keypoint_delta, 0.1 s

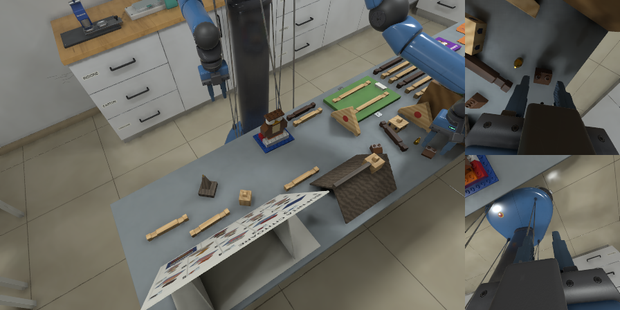R -117 598 720, 0 100 0, -97 0 -26, 34. L 587 704 507, -1 100 0, 73 1 -69, 44. Base. Camera 750, -9 80 59, 99 11 0

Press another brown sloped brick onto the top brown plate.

R500500500 L499500500501500499501500499 B500500500
